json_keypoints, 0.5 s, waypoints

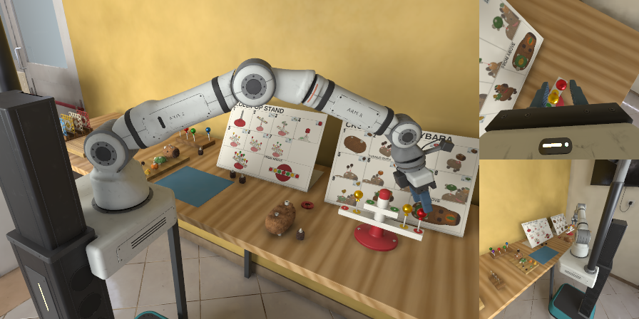R 416 -734 159, 21 -38 -90, -87 -49 1, 42. Base. Camera -457 -675 631, 79 45 -43, 49 -87 -1
{"arm": {"points": [391.2, -689.1, 267.5, 442.8, -719.1, 159.0, 389.2, -749.5, 159.4]}, "base": [0.0, 0.0, 0.000]}

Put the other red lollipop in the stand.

{"arm": {"points": [428.2, -578.3, 308.3, 478.0, -608.9, 199.0, 423.2, -637.2, 199.4]}, "base": [-0.1, 0.0, 0.000]}
